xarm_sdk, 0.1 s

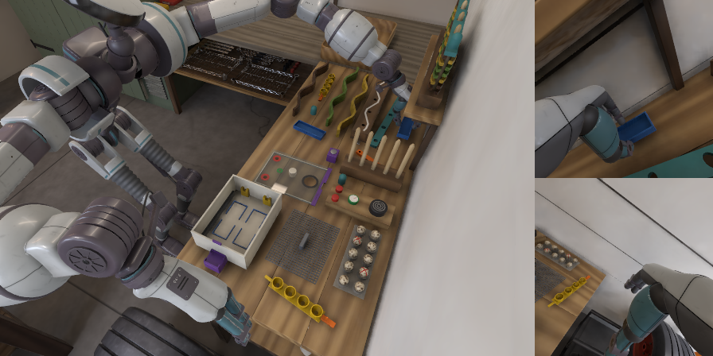R 750 -484 284, -1 0 -100, 100 0 -1, 119, tips 21 -14 152, 30 130 154, 6 130 155. L 993 494 48, 12 -1 -99, -99 0 -12, 22, tips 22 -29 153, 22 -88 154, 9 -55 79. Base. Camera 930 -586 880, -29 56 -78, 90 44 -2
right.set_servo_cartesian([750.4, -484.2, 284.2, -179.5, 0.3, 90.1])
right.set_gripper_position(850)
right.move_thumb(21.3, -13.6, 151.9)
right.move_index(29.9, 129.6, 153.6)
right.move_middle(5.8, 130.3, 154.5)
left.set_servo_cartesian([993.5, 493.9, 47.7, -173.1, -0.3, -90.3])
left.set_gripper_position(156)
left.move_thumb(21.6, -29.3, 152.8)
left.move_index(22.1, -88.3, 154.5)
left.move_middle(8.6, -55.0, 79.0)
base.move(0.0, 0.0, 0.0)

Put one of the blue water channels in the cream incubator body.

right.move_thumb(21.2, -13.5, 151.9)
left.set_servo_cartesian([984.1, 492.6, 53.7, -173.1, -0.3, -90.3])
left.set_gripper_position(46)
left.move_thumb(22.7, -40.1, 150.8)
left.move_index(24.1, -76.9, 152.5)
left.move_middle(8.6, -55.1, 78.7)
base.move(-0.1, -0.1, 0.0)
